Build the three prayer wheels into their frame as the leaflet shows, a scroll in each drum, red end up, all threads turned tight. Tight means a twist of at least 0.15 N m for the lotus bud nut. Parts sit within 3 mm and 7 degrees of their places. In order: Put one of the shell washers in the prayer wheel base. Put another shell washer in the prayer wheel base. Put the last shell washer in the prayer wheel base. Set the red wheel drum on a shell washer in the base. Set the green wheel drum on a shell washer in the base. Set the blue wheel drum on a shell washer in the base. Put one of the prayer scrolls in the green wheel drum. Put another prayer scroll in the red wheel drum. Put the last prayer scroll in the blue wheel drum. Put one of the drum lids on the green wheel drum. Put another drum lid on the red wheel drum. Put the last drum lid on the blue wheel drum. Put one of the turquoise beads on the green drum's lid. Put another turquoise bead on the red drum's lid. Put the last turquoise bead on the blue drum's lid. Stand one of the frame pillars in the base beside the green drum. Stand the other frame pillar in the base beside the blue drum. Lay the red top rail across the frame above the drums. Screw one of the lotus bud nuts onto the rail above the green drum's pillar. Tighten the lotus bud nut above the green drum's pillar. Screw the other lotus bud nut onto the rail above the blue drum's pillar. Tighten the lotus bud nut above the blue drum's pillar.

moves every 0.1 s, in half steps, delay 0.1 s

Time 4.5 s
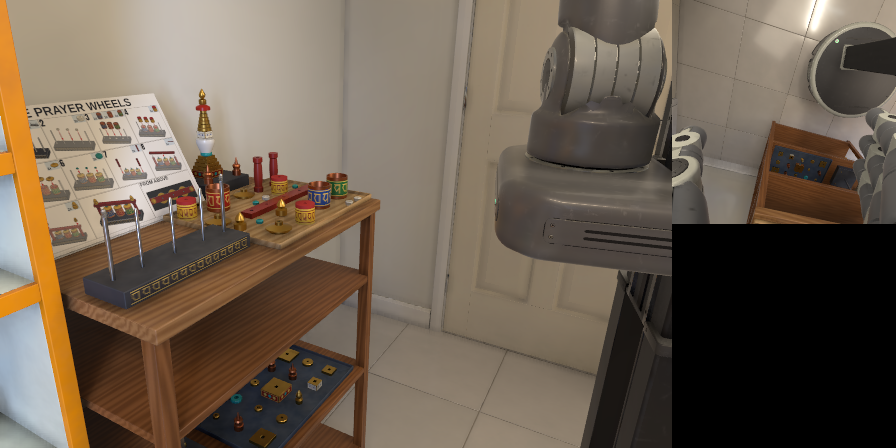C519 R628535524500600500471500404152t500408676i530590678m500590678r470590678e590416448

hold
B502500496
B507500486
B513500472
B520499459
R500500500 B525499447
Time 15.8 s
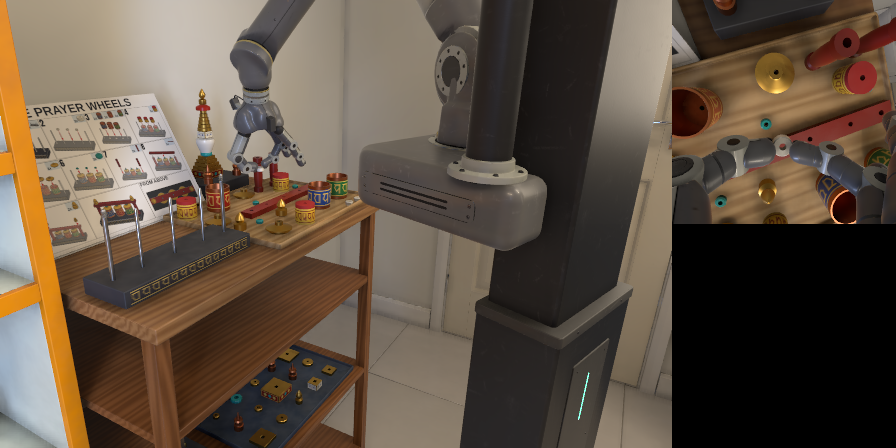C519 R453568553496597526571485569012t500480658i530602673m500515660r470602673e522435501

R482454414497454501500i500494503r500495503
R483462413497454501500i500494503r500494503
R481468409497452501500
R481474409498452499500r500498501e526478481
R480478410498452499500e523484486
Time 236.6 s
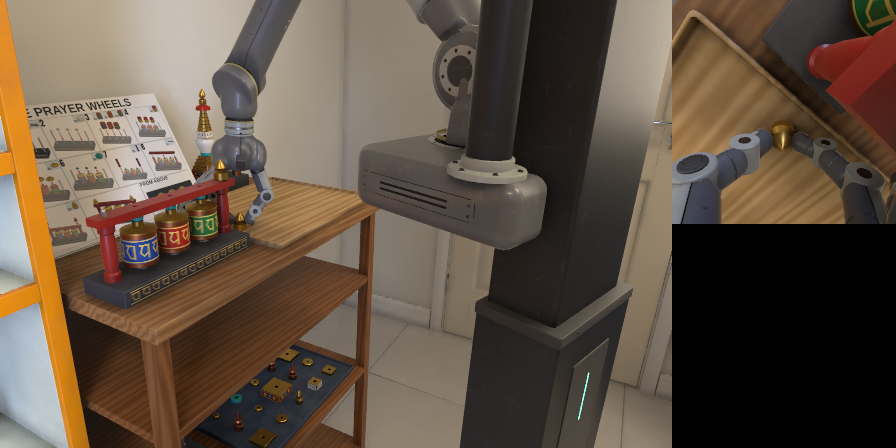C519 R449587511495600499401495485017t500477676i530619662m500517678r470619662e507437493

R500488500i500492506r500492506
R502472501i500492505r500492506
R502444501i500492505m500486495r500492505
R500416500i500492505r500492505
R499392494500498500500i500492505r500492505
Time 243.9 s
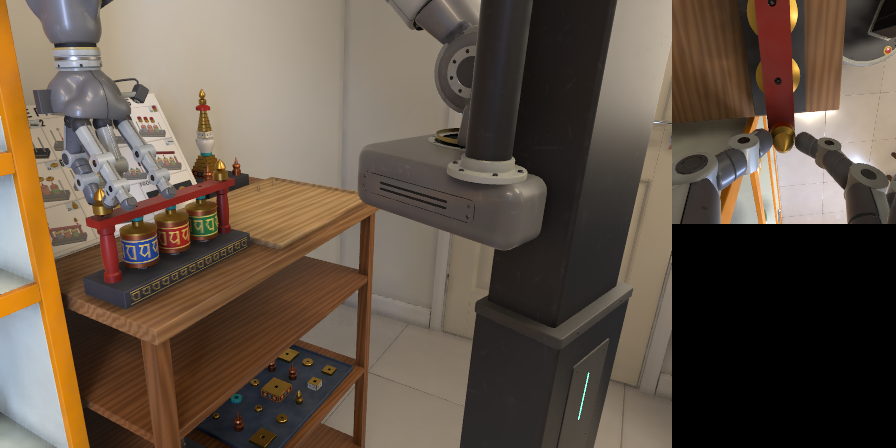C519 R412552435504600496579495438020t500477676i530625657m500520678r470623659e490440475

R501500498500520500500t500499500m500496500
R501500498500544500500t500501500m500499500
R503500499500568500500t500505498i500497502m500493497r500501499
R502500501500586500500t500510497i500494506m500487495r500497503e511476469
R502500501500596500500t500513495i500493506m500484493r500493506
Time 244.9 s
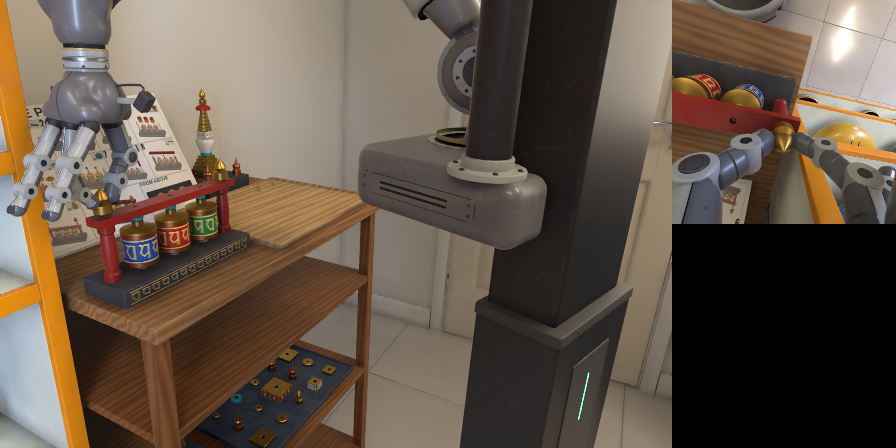C519 R412552434498600496452495412016t500478675i530610668m500517677r470610669e495432463

R502498501500522500500i500492505r500496502
Ri500492505r500496502
Ri500492504m500484494r500496502
Rr500495503
Rr500494503
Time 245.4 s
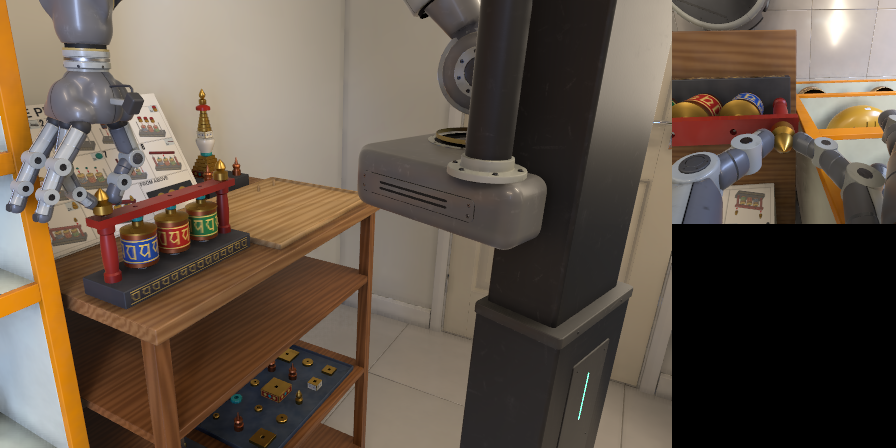C519 R412552434497600496444495418016t500478675i530598675m500518677r470604672e495431462

Ri500496501
hold
Ri500498501r500497501
hold
Rr500497501
hold
R502496501500496500500t500508497m500489496
R502496501500484500500t500502499m500497499r500501500
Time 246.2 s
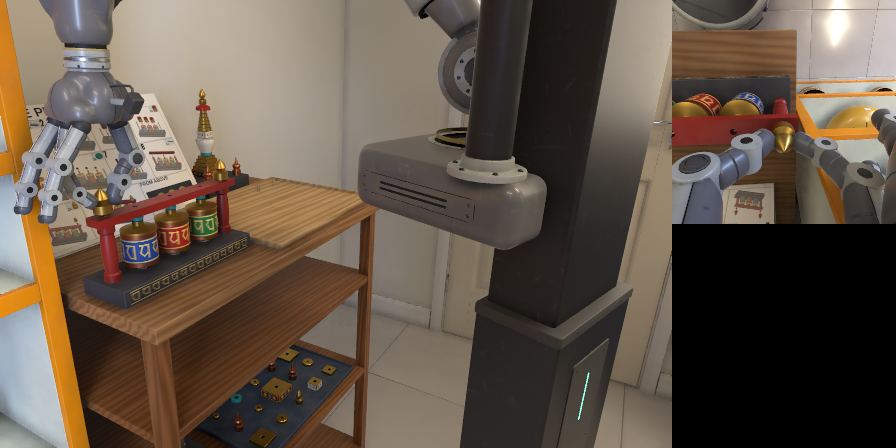C519 R412552434497600496444495417016t500479675i530595676m500518677r470595676e495431462

R502498501500468500500t500499500m500501500
R503498499500448500500t500497500m500502500
R501498498500432500500t500496500m500502500
R500500500500416500500
R499502502500404500500
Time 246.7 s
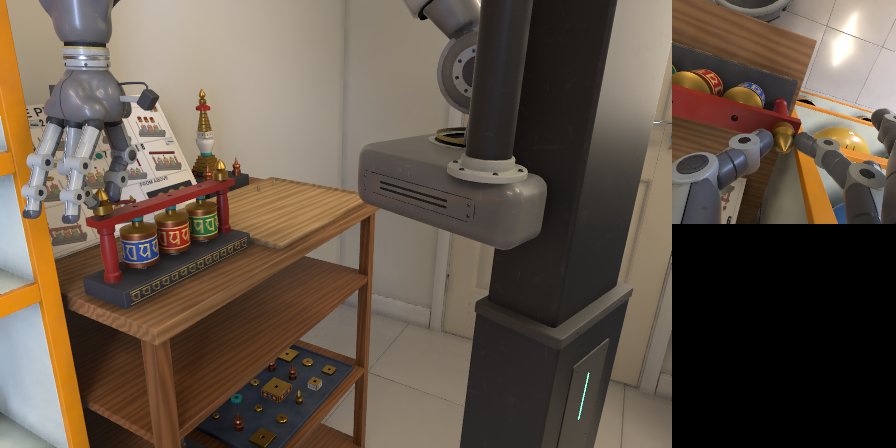C519 R413552434499600495479495402021t500476676i530595676m500521678r470597676e494433465

R499500502500402500500i500514493m500502500r500513493
R500500500500402500500i500520489m500502500r500517490
R501500498500410500500i500519488m500502500r500516490
R500500500500422500500i500515489r500514490
R500500500500448500500i500511491m500501500r500512490
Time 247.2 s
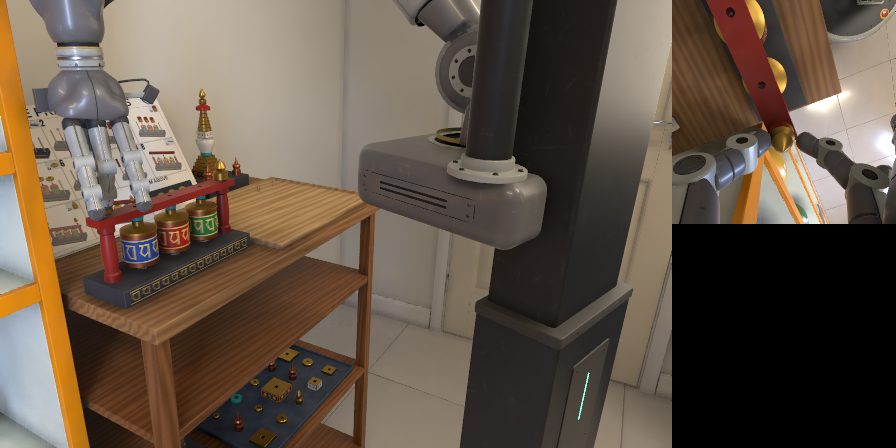C519 R413552435504600496570495429026t500474675i530614666m500523678r470613666e491438473

Ri500509493r500510492
R500500500500498500500
hold
Rt500501500m500498500
R500500500500504500500t500504500m500495500
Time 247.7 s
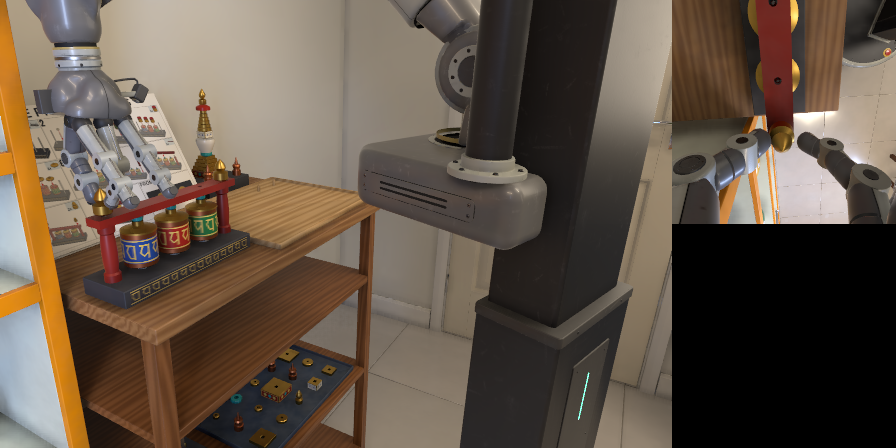C519 R413552434504600497581495441026t500474675i530625657m500524678r470625657e491439473

R500500500500506500500m500495500
R500500500500508500500t500504500m500495500
R500500500500512500500t500498500m500495500
R501500498500532500500t500501500m500498499
R501500498500558500500t500505499i500498502m500492497r500498502
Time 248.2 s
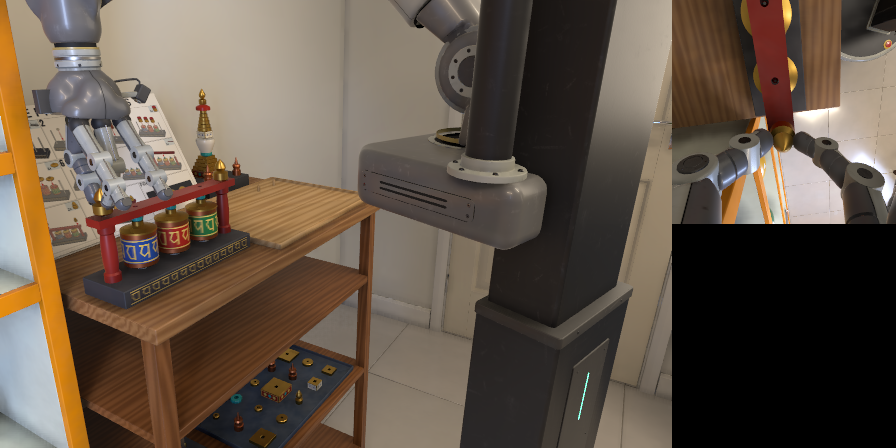C519 R413552434504600496571495430020t500476676i530625657m500519679r470625657e491438472

R500500500500578500500t500511496i500494505m500486494r500494505
R502500501500592500500t500512495i500493506m500484493r500492506
R502500501500598500500t500511496i500492506r500492506
R502498501500598500500t500511496i500492506m500484494r500492506
R502498501500596500500i500492506r500492505
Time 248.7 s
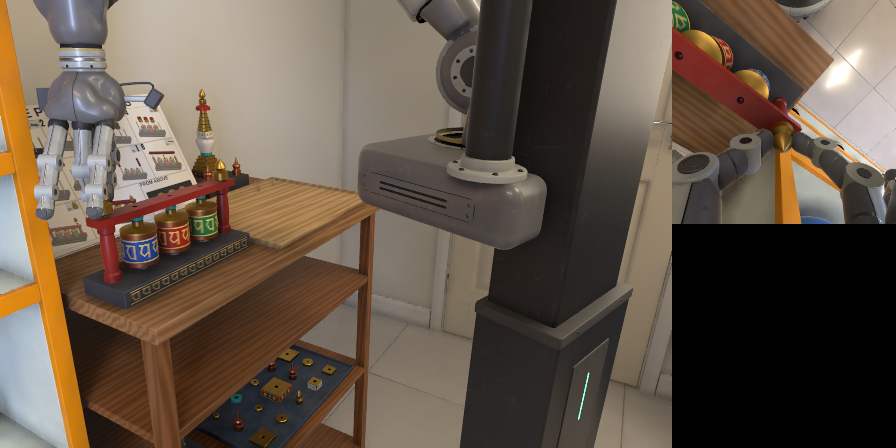C519 R412552434500600495492495400016t500478675i530615665m500517677r470615665e493434466

R502498501500586500500i500492505r500492505
R502498501502570501500i500492505r500492505
R502498501500540500500i500492505r500492505
R503498499500512500500i500492505r500492505
Ri500493504r500491504
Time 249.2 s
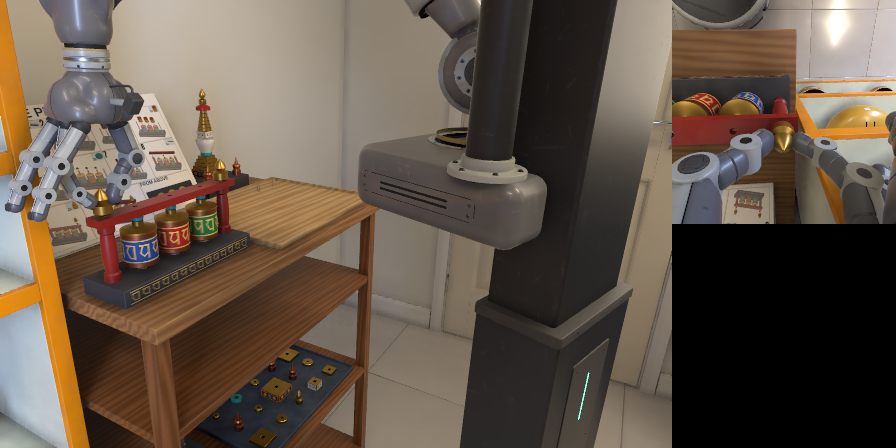C519 R412552434497600496443495418016t500478675i530603672m500517677r470603672e495431461

hold
R502498501500496500500t500508498i500499500m500488496r500497501
R502498501500482500500t500502499i500502499m500497499r500503499
R502498501500466500500t500499500m500501500r500505498
R502500501500448500500t500498500m500502500
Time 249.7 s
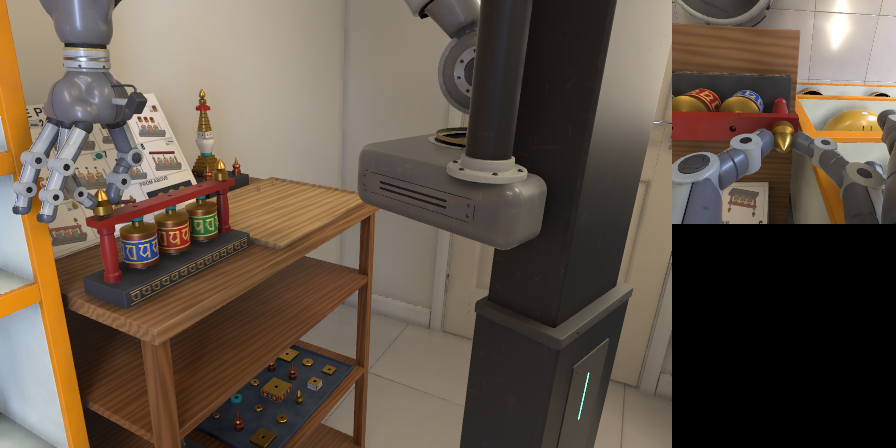C519 R412552434497600496452495413017t500478676i530601674m500518678r470599674e495431462

R501500498500432500500t500497500m500503500
R500500500500416500500
R499500502500406500500t500498500
R499500502500402500500t500499500i500507496m500502500r500507496
R500500500500402500500i500514491m500502500r500514491
